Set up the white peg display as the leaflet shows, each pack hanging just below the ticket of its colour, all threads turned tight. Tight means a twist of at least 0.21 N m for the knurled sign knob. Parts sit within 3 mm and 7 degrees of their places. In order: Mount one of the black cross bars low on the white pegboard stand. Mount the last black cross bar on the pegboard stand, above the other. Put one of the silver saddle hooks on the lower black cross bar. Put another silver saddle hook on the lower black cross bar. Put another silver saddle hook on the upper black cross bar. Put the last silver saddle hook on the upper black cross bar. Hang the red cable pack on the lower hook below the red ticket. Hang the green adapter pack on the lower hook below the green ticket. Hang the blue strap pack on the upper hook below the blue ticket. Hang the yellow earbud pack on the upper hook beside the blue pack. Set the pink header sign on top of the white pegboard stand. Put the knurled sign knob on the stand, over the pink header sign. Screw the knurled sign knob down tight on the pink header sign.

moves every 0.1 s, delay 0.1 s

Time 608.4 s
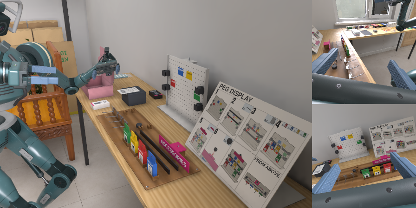C523 R419555447590517539540501408110e348606384 L433587556507514401402521496110e367623612

hold
R500498500 L500498500
R500492500e500492500 L500492500e500492500
R500484500e499484500 L500484500e500483500
R500476500e501477500 L500476500e500477500
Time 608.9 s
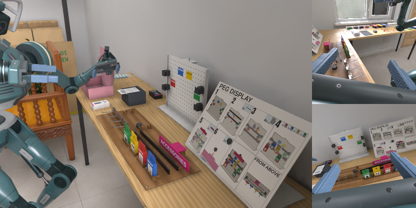C523 R419551446590517540540501408110e349602384 L433584556507514401402522496110e367619612

R500472500e504473499 L500473500e502475501
R500474500e503474499 L500473500e502476501
R500478500e500478500 L500477500e500478500
R500478500e500478500 L500478500e500478500
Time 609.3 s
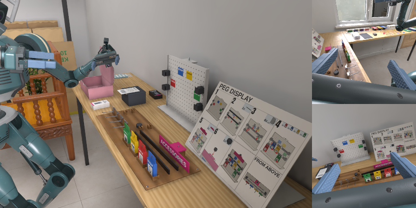C523 R419541446590517540540501408110e350592384 L433573556507514401402522496110e368609613

R500478500e500478500 L500479500e500478500
R500480500e499479500 L500480500e500479500
R500481500e499481500 L500481500e499480499
R500484500e496484501 L500484500e498481498
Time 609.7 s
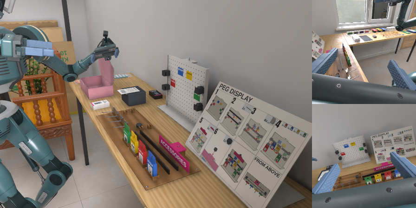C523 R419532446590517539540501408110e350583384 L433564556507514401402522496110e368600613

R500491500e495490501 L500491500e497488498
L500498500
hold
hold
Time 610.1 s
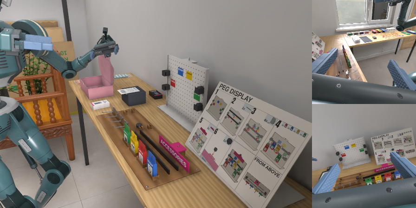C523 R419530447590517539540501408110e348580384 L434562556507514401402521496110e367597612

hold
hold
B501499501
B502497503
B503493506
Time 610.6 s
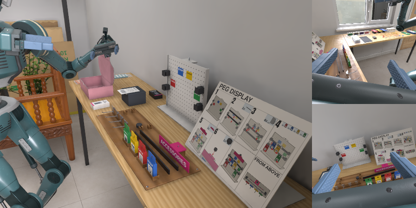C523 R419530446590517540540501408110e349580384 L434562556508514401402521496110e367597612

B505489509
B507486512
B510483515
B511480518
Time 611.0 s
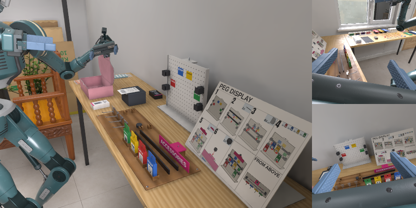C523 R423530444589517543543501410110e354580379 L433562554511514402403522492110e365597607

B513477520
B514475523
B515472525
B516470527
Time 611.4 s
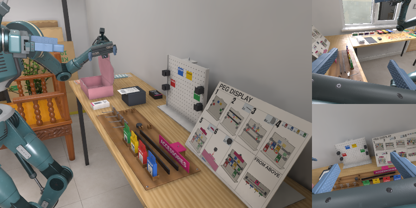C523 R430530439586517548549501413110e366580370 L433562549517514402403521486110e361597598

B518468529
B520466531
B520464532
B521463533
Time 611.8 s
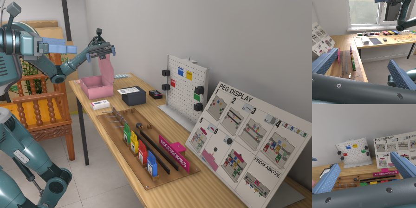C523 R440530433581517556556501417110e382580359 L434562543526514404405521477110e358597586

B522462535
B522461536
B522460536
B523460536
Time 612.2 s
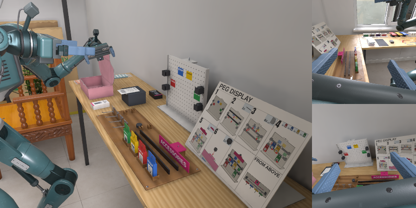C523 R452530428575517564565501424110e403580348 L434562537536514408408522468110e355597571

B523460536
B523460536
B522461535
B522462535
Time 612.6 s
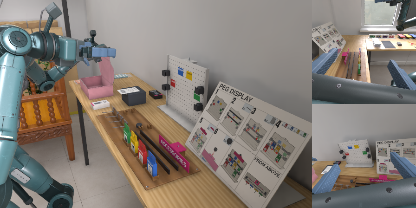C523 R465530423568517571572501431110e424580339 L436562530545514412412522458110e353597556

B521463534
B520463533
B519465531
B518467529
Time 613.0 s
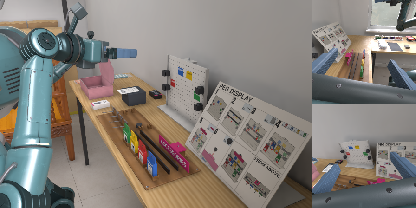C523 R478530420561517578579501438110e445580332 L438562524553514417416522450110e353597542

B517470527
B516472526
B515474524
B513476521
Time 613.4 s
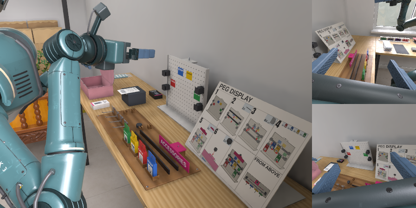C523 R488530419555517582583501444110e462580329 L441562519560514421420522444110e354597531

B511479518
B509482515
B508486513
B506489510
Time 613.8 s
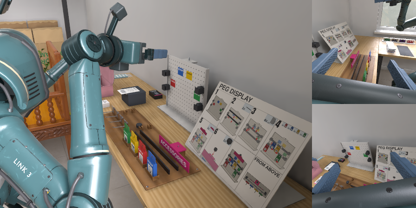C523 R494530418551517585586501448110e472580327 L442562516563514424423522440110e356597524

B504492507
B502495504
hold
hold
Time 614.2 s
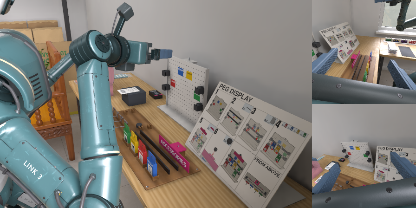C523 R496530418549517585586501450110e476580327 L443562515564514425424522439110e356597521

hold
L501500500
L503499499499499500500
L507497497497499500500
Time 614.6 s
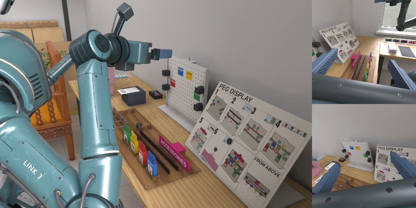C523 R496530418549517585586501450110e475580327 L443562515565513425424521439110e356597522

L511495495496498500500e501499501
L515494494494497500500e500497503
L517493492492496501500e500498502
L520492490491496501500e503499502
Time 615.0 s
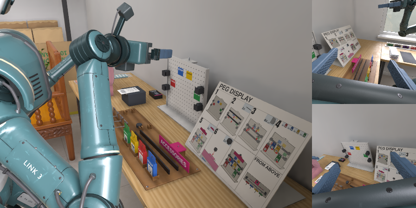C523 R496530418549517585586501450110e475580327 L449559513567507426426515434110e357597522

L523490489489495501500e504498503
L526490489487494501500e503498503
L527490488486494502500e504497503
L528490487484494502500e504497503
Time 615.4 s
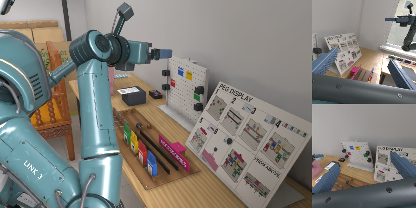C523 R496530418550517585586501450110e476580327 L460555508573496431431502427110e358596524

L528490487483493502500e504497503
L528491487481492503500e504498503
L527492487480492504500e504497504
L526495488478492504500e503497504
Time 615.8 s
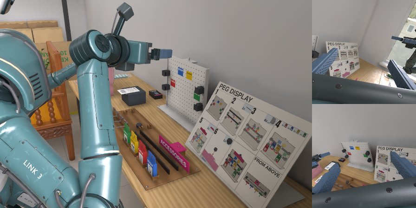C523 R496530418550517585586501450110e475580327 L473551502580481444441475423110e360594525

L524498489477491504500e503496504
L521501491477491505500e503496504
L518505493476491506500e503496504
L516508495476490506500
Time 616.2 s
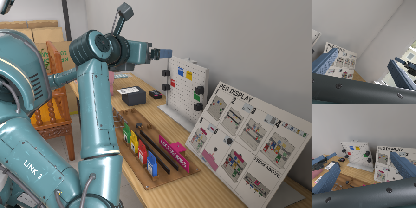C523 R496530418550517585586501450110e476580327 L481551499587471460451450429110e362593527

L513512497476489506500
L509515500476489506500
L505518502476489507500e502495504
L502521503477489507500e502493506
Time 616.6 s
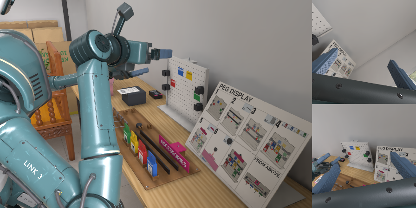C523 R496530418549517585586501450110e476580327 L485557498594470485466423446110e363592528

L498523505479488507500e502493505
L495525506480487506500e502495504
L492527507481487506500e502495504
L489527508482487506500e502496503
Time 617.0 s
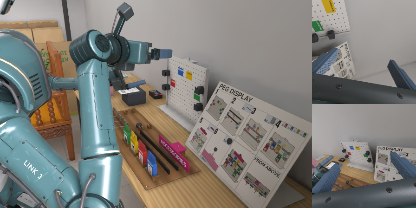C523 R496530418549517585586501450110e475580327 L483568500597477510482407467110e364589530

L486526508484488506500e501496503
L485525508486488505500e501496503
L484523508488488505500e502497502
L484521508489489504500e501497502
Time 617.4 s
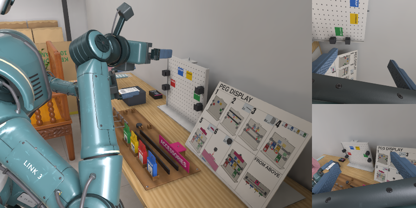C523 R496529418549517585586501450110e475580327 L477578503595489530493401485110e364587531

L484519507491490504500e501498502
L485516506493491503500e501498501
L487513505494493502500e500499500
L490510504495495502500e500498501
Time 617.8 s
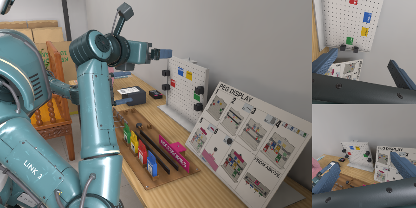C523 R496529418549517585586501450110e475580327 L471585506590497542498400497110e364587532

L492508503497496502500e501499501
L495504502498497501500e501500500
hold
hold
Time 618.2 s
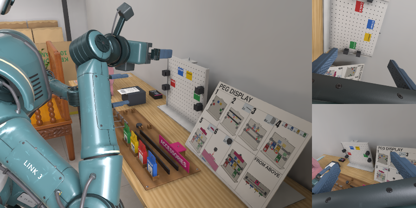C523 R496529418549517585586501450110e476580327 L469587507589500546500400500110e364586532

R509504506498499500500 L500502500500500500492
R516510511495497500500 L500504500500500500481
R508519512491494501500 L501506500
R494526510487492501500 L500506500500500500479
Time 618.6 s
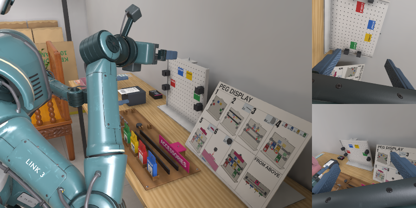C523 R499534422546523586589499453110e476580328 L469589507589500546500400500091e364587532

R489531510485490501500 L499506499
R492534512483489502500 L500507499500500500477
R496535513482489502500 L501508500
R499535515482489502500 L500508500501500500482
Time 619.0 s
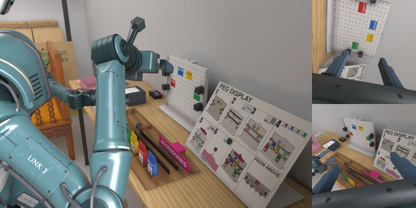C523 R496547427532544584594491468110e478578329 L469592507589500546500400500059e364588531

R500535515483489502500 L500507500
R500535515483489502500 L500506500500500500490
R500535514482488502500 L500505500
R501534514482488501500 L500505500
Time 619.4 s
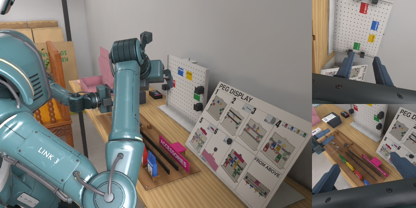C523 R496562433518565574598488487110e482576336 L469594507589500547500400500041e363589530

R501534514482489501500
R501534513483489502500
R501534513483489502500
R501533513482489501500
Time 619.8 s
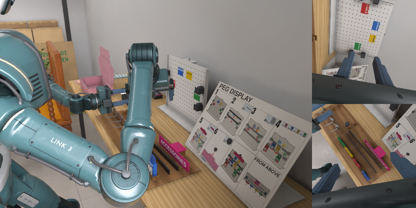C523 R497576439505582557599489507110e486574346 L469595507589500547500400500041e363589530

R501533513482489501500
R502533512483489501500
R502533512483489502500
R502532512483490501487
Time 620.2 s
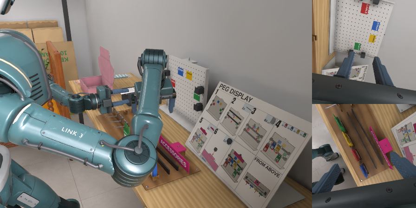C523 R497591444496594534597495525110e489572359 L469595507589500547500400500041e363589530

R502530511484490501500
R502528509485491501475e502490527
R502527508487492501500e501490524
R502527508489493501474
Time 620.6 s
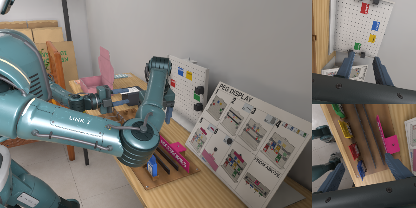C523 R498603448491599512593504538080e489569371 L469595507588500547500400500041e363589530

R501528507491494501500
R501528506492495500474
R501529505493495500500
R501529504494496500475
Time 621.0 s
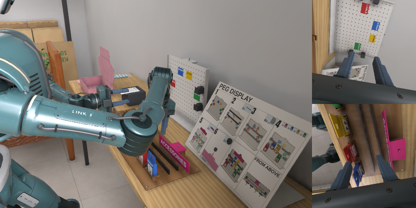C523 R499615451489599499589510544046e487570380 L469595507589500547500400500041e363589530

R501529502496498500500
R500528501498499500480
R500523500
R500515501
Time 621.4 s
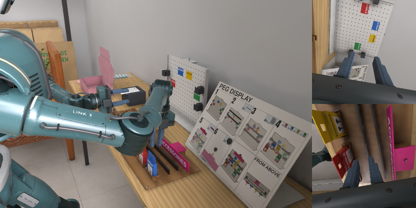C523 R499626452489599494588512546017e485573383 L469595507589500547500400500041e363589530

R500508500
hold
hold
hold
R501505501
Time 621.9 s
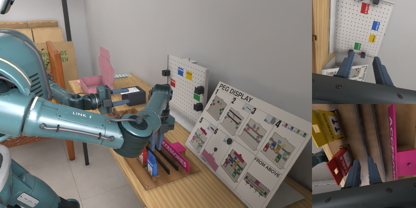C523 R499628452489599494588512546017e485574383 L469595507589500546500400500041e363589530

R502511501
R502518501499501500500
R502521501
R501519501
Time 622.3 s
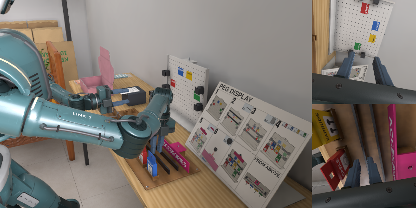C523 R500633452489599494588513545017e483576384 L469595507589500547500400500041e363589530

R500514500
R500507500
R500503500
hold
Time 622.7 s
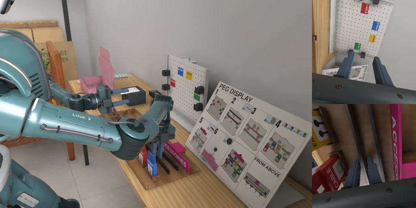C523 R500638452489599494588512545017e482577385 L469595507589500547500400500041e363589530

R500500500500500500483
hold
hold
hold
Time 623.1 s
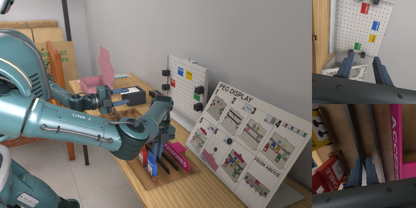C523 R500639452489599494588512545005e482577385 L469595507589500546500400500041e363589530

hold
hold
R500494500
R500487500 L500500499
R501476500 L500500495
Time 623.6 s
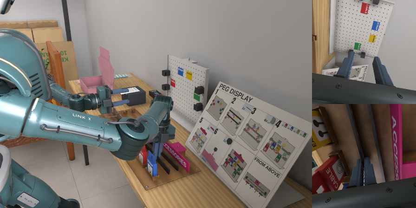C523 R500637452489599494588512545004e483576384 L469595507589500546500400500041e363589530

R501468501 L500500489
R499458503 L501501480500501500500
R497453508500500499500e505483506 L502502471
R494455519501500498500 L503503463499501501500
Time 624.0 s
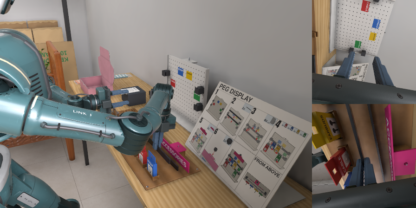C523 R500623453490599494588512545004e486570385 L469595501589500546500400500041e366594526

R490462531501500497500 L503503457e521528474
R487467539502500496500 L503503460
R486471542503500495500 L502502466
R487474539503500495500 L501501475
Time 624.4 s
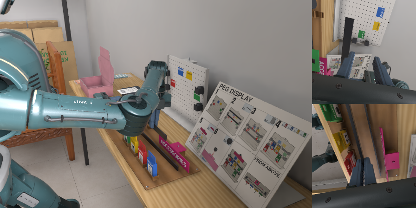C523 R495607466494600496589507545004e483562398 L471596484589501545501400500041e374605515

R488477535502500496500 L501501485
R491484526502500497500 L501501493
R494490516 L500501498499501500500
R498495507
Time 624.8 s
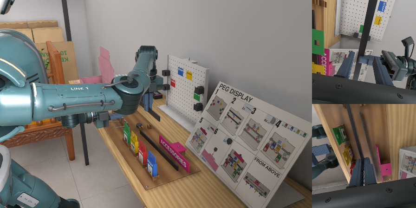C523 R491599479500600498589501545004e478556407 L471597479589501545501400501041e376608512

hold
hold
hold
L504499504
L508499510
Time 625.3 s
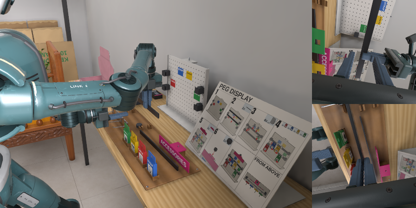C523 R490598480500600499589501545004e478555408 L471597479589501545501400501041e376607512

L516499520500500499500
L522499528
L526498529500500499500e509486516
L526498525
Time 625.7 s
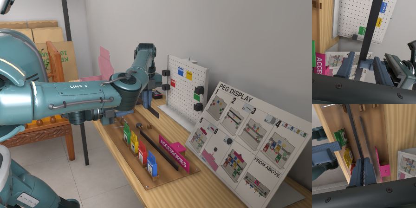C523 R490598480500600499589501545004e478555408 L478596488589500545500400501041e378603518

L522499517
L515500509
L507500504
hold
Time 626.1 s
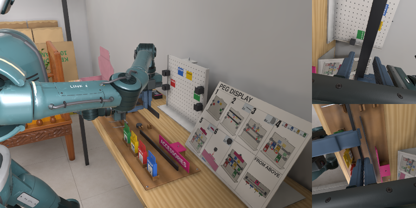C523 R490598480500600499589501545004e478555408 L486596494589500545499400501041e381601519

hold
L500500500500500500460
hold
hold
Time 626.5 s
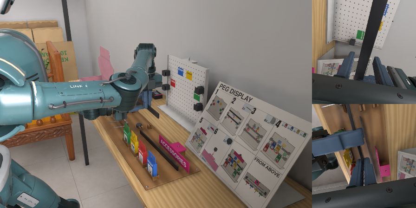C523 R490598480500600499589501545004e478555408 L487596494589500545499400501033e381601519

hold
hold
hold
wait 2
R500501500500500500518
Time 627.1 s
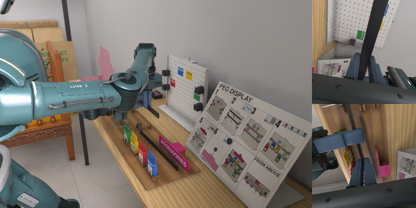C523 R490598480500600499589501545004e478555408 L487596494589500545499400501019e381601519

hold
hold
hold
hold
